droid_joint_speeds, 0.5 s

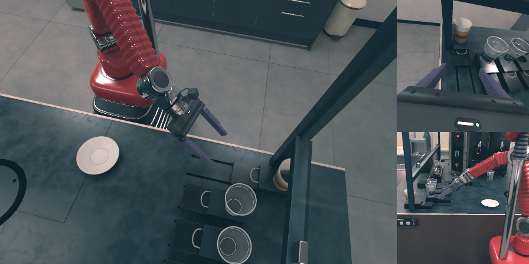R joints -45 13 111 -114 -23 -87, 423 542 131, 22 73 -65, 97 -24 6, 104. Camera 742 538 806, -46 -8 -88, -22 97 3

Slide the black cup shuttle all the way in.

[0.13, 0.40, -0.44, -0.10, -0.51, -0.18, 0.19]
